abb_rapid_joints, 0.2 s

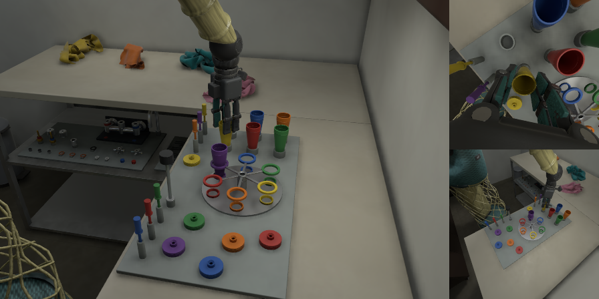R joints 125 9 21 91 -34 -42 24, 813 -128 100, 0 0 -100, 14 -99 0, 39. Torso joints 654. Camera 392 -1030 627, 36 77 -53, 91 -42 0
MoveAbsJ [125.1,9.1,20.6,91.3,-34.3,-41.6,24.0], vmax, fine, tool0;
g_MoveTo 39.0;
Set_torso [654.2];

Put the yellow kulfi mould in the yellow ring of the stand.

MoveAbsJ [126.3,9.4,20.8,91.8,-33.8,-42.3,23.7], vmax, fine, tool0;
g_MoveTo 0.4;
